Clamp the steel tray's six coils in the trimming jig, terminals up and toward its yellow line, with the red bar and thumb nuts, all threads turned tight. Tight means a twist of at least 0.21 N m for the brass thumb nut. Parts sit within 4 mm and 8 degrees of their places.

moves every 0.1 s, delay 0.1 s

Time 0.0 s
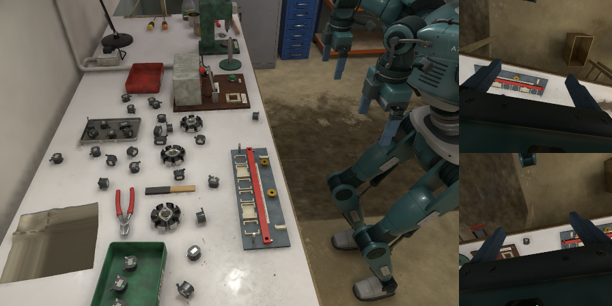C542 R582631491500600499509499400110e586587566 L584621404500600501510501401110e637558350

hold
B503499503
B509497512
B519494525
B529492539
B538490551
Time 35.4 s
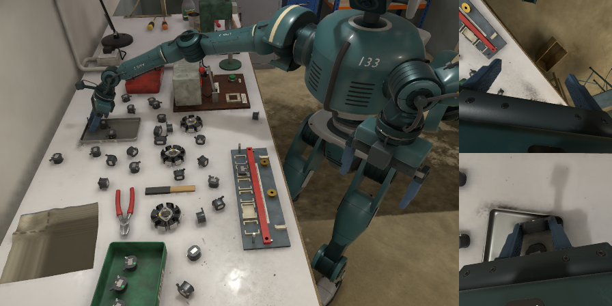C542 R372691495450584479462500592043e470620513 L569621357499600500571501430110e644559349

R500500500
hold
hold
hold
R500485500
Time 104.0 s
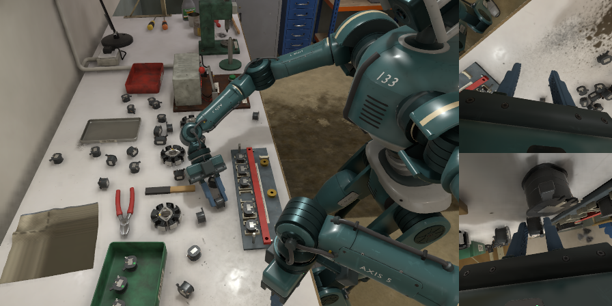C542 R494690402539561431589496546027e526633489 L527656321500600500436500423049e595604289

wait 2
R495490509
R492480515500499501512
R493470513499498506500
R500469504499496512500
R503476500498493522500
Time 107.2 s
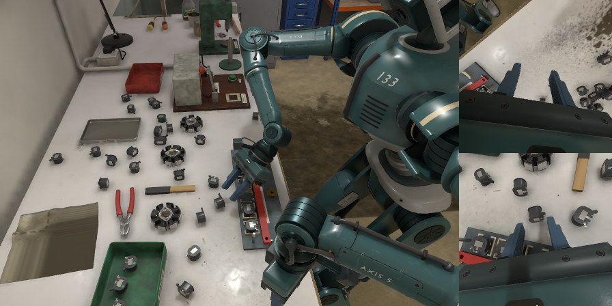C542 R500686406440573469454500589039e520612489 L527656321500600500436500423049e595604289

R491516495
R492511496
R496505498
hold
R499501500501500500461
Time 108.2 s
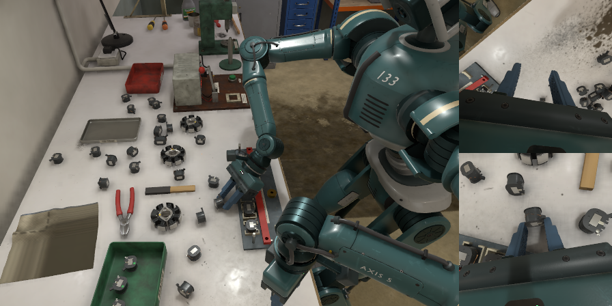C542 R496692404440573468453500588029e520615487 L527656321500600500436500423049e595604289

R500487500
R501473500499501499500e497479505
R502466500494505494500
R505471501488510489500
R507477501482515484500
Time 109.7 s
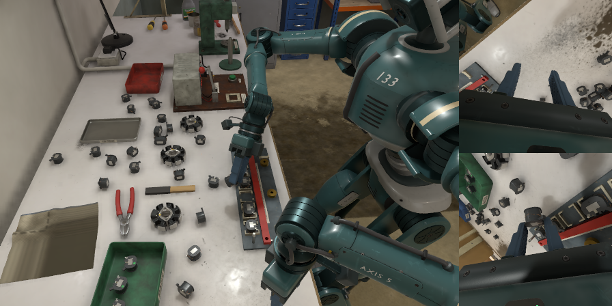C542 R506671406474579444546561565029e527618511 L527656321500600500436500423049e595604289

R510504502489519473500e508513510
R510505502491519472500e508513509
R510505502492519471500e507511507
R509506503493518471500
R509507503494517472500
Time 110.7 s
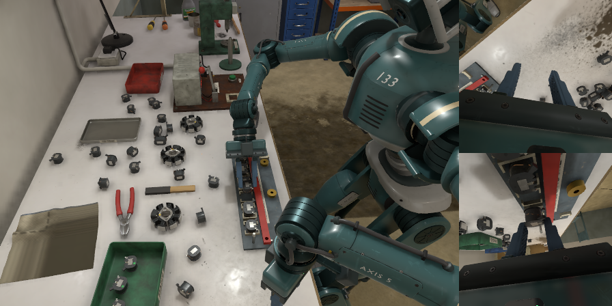C542 R514679408506571430600500509029e534631517 L527656321500600500436500423049e595604289

hold
hold
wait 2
R499502500500501500500
R498504499
R499505499
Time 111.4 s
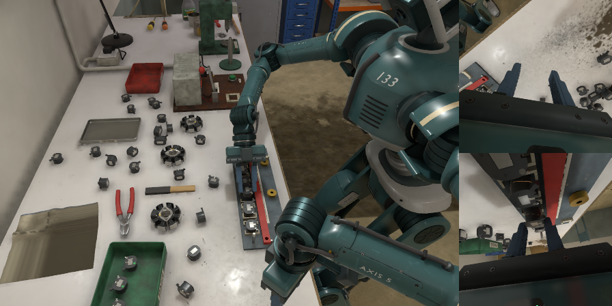C542 R514683408506571430600500508029e535633517 L527656321500600500436500423049e595604289

R500505499
R500505500
R500505500
R500505500
R500505500
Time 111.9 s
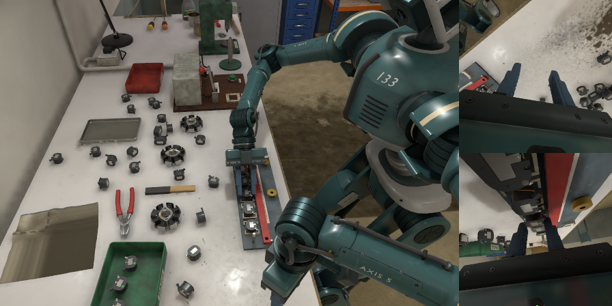C542 R514686407506571430600500508029e535634516 L527656321500600500436500423049e595604289

hold
R500500500
hold
hold
hold
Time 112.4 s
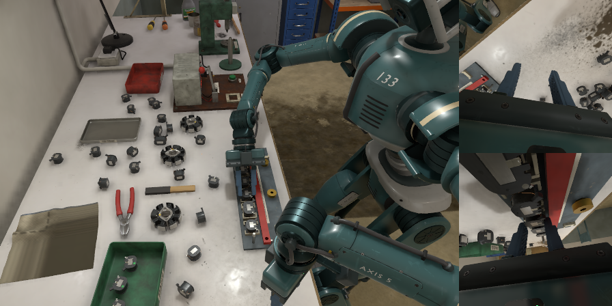C542 R514686407505571430600500508029e535634516 L527656321500600500436500423049e595604289

hold
hold
R500500500500500500510
R500500500500500499506
hold
hold
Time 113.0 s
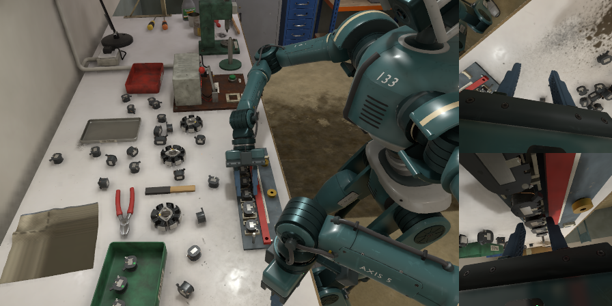C542 R514686407506571430600500508035e535634516 L527656321500600500436500423049e595604289

hold
hold
R499489509 L499507516506507501477
R499477518501500500491 L498515533513514502500
R500467528506500501500 L498522550518521504500
R502466534513500501500 L497524558521524507500
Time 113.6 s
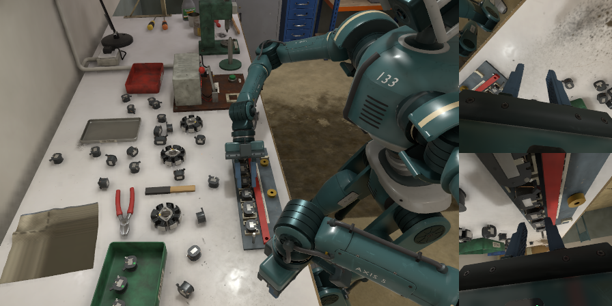C542 R513680412506572431600500508027e536632520 L526660330498599512426507433035e594605289

R503474546520500502500 L497524563524526509500
R504486557525500502500 L497522564524526511500
R505496565528500502500 L497521564524525514500
R505502567528500501500e508475516 L497520560522523515500e485515505
R506510565528500501500 L498519546518517513500e486514506
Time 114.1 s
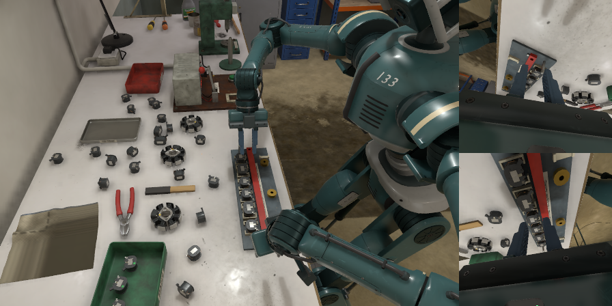C542 R515671439503593464600500508026e538617530 L525672362495585552403509477026e589611291

R505516561526500501500 L498517532512511509500
R504518548521500501500 L499511516506506505500
R502515533515500501500 L499504505502502502500
R501509518
R501503507503500500500
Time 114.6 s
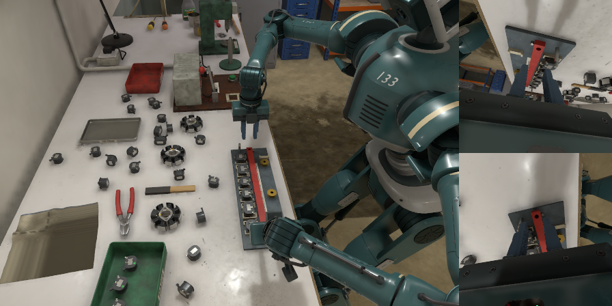C542 R517678464500600499600500508026e542611535 L524677374495576564400500492026e584616293

hold
hold
hold
R499503500 L500502500
R499505500 L500504500
R500507500 L500505500
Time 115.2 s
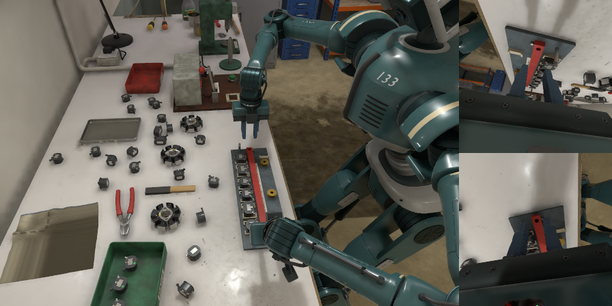C542 R517679464501600500600499508026e542612535 L524678374495576564400500491026e584617293

R500506500 L500505500
R500506500 L500505500501499500500
R500506500 L500505500
R500506500 L500505499
R499506500500499500500 L500505500
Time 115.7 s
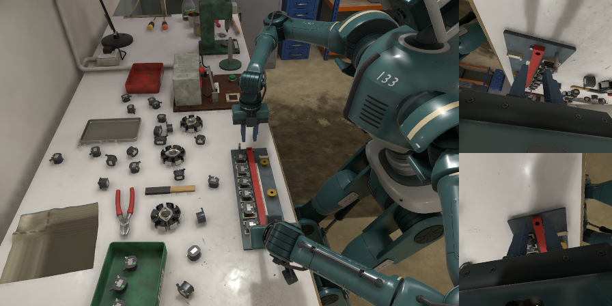C542 R517683464501600500600499508026e542613534 L524680374494576565400500491026e584618293

R499505500 L500506500
R500505500 L500506501
R500505500 L500506501500499500500
R500505500 L500505501
R500505500 L500506501
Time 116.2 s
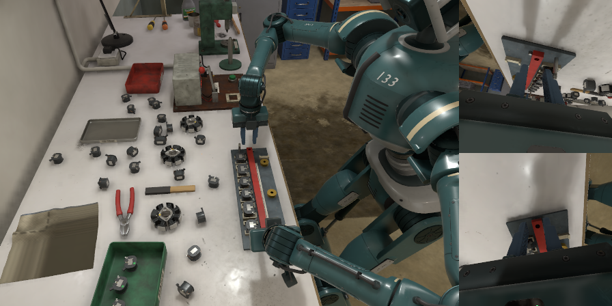C542 R517685464501600500600499509026e542614534 L524683374494576565400500490026e583619293

R500504500 L500506502
R500505500 L500505502
R500506500 L500504503
R500506500 L500504503
R500506500 L500504503
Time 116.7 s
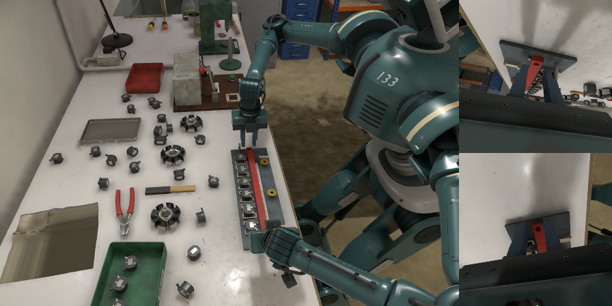C542 R517688464501600500600499509026e542616534 L524686375494576565401500490026e582620294

R500506500 L499504503
R500505500 L499504504
R500505500 L500505504
L500505504
L500504503
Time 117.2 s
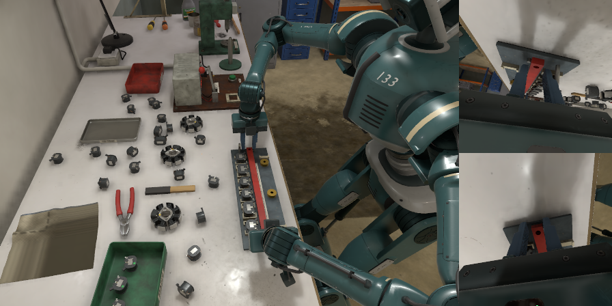C542 R517691464501600500600499509026e542617533 L524688377494576565401500490026e581621295

L499503502
hold
L500500501
hold
R500500500500500500474 L500500500500500500474
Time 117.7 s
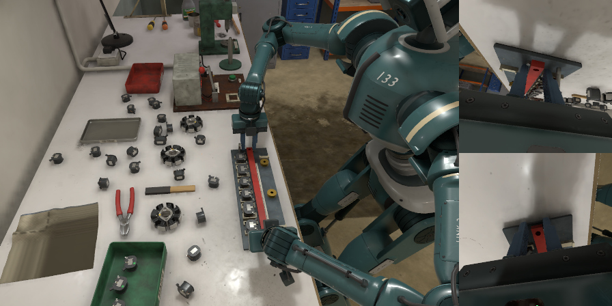C542 R517691464501600500600499509026e542617533 L524689378494576565401501490026e580622295

L500500500
hold
hold
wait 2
R502496500 L502496500
R504492501 L504491500
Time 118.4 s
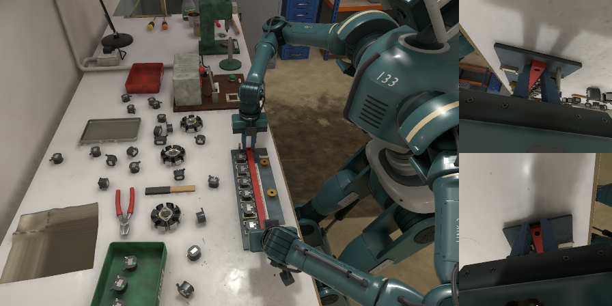C542 R517691464501600500600499509019e542617533 L524689378494576565401501490019e580622295

R505487501 L505487500
R506484501 L506484500
R502476500e500487503 L502476500
R496472500 L496472499e501488497
R485478498 L485478498
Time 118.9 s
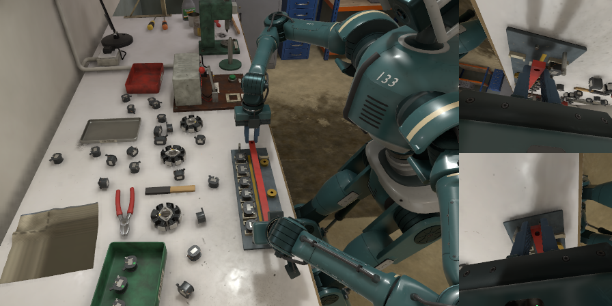C542 R519682465500600500600500509019e543614535 L526680378493576565401500490019e583619294

R476489497 L476489496
R475500497 L475500496
R480505497 L481506497
R490505499 L490506498
R496502500
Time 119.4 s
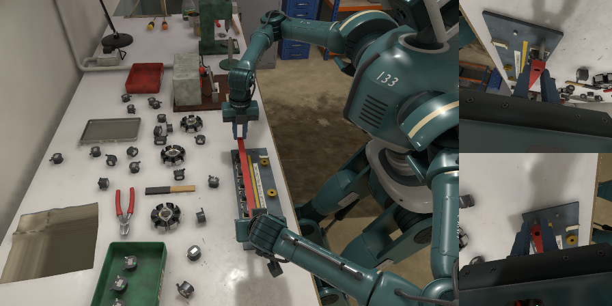C542 R509679463501600500600499509019e539611532 L516678377494576565401501490019e577619296

hold
R500500500
hold
R501501500
R502502500 L500501500
R501503500 L500502500
R501503500501500500500 L500503500
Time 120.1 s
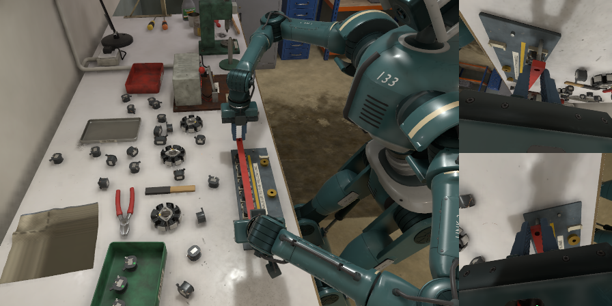C542 R509680463501600500600499509019e539612531 L516678376494576565400501490019e577619296

R500504500 L500504500
R500504500 L500504500
R500505500 L500504500500499500500
R500505500 L500505500
R500505501 L500505500
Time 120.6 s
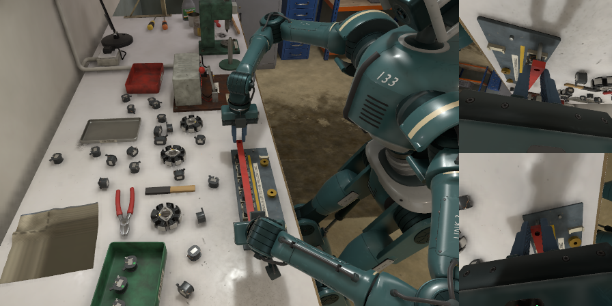C542 R509682463501600500600499509019e539613531 L516680376494576565401501490019e576620296

R500504500 L500505500
R500504500 L500504500
R500505500 L500505500
R500505500 L500505500
R501504500 L500505500
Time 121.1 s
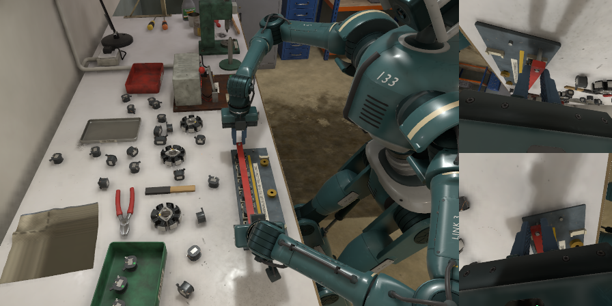C542 R509684463501600500600499509019e539614531 L516683376494576565401501490019e576621296

R501502500
hold
R500501500
hold
R500501500500500500515 L500501500500500500515
hold
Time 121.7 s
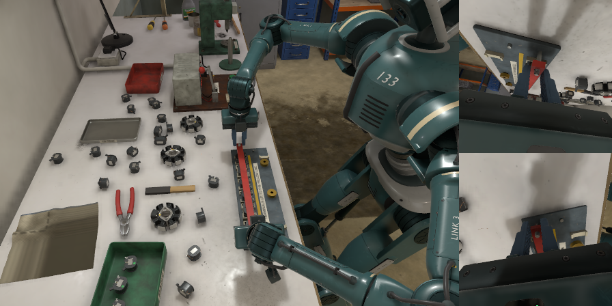C542 R509685463500600501600500509019e539614531 L516684377494576565401500490019e576622297

hold
hold
hold
hold
R500484500 L500489492
R502468497500499500505 L501477485500498499505
